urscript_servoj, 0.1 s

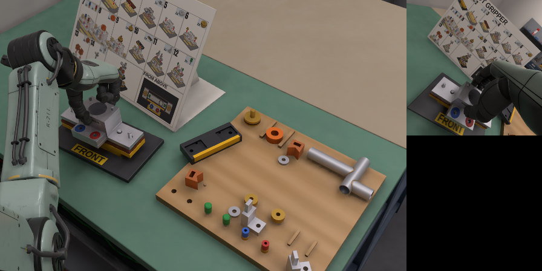R joints -28 17 93 -22 -80 35, 635 224 110, -1 0 -100, 99 -17 -1, 46, tips 19 24 149, 30 89 150, 8 89 150, -13 51 68. Torso joints 807. Base. Camera 15 -265 819, 64 25 -73, 36 -93 -1
servoj([-0.4810, 0.2887, 1.6228, -0.3754, -1.3911, 0.6171])
rq_move(154)
set_thumb([0.019, 0.024, 0.149])
set_index([0.030, 0.089, 0.150])
set_middle([0.008, 0.089, 0.150])
set_ring([-0.013, 0.051, 0.068])
set_torso([0.807])
set_base([0.000, 0.000, 0.0000])

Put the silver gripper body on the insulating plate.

servoj([-0.4810, 0.2850, 1.6173, -0.3759, -1.3822, 0.6212])
rq_move(187)
set_thumb([0.021, 0.052, 0.142])
set_index([0.029, 0.075, 0.147])
set_middle([0.008, 0.076, 0.146])
set_ring([-0.013, 0.052, 0.068])
set_base([0.000, 0.000, -0.0002])
